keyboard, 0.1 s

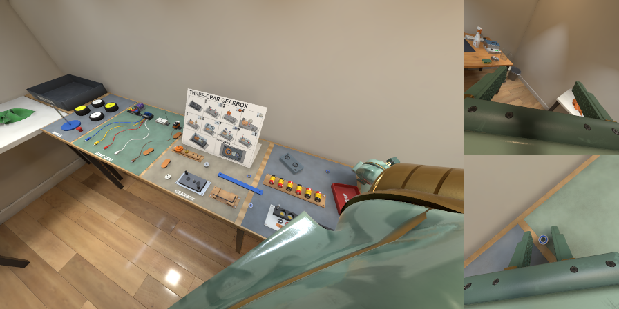R 614 602 401, 57 71 40, 57 0 -82, 32. L -637 30 -252, -97 7 -22, -23 -29 93, 110. Base. Head -31 48. Camera 640, 0 75 66, 100 0 0

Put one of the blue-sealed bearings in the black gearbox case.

R> f5 x7
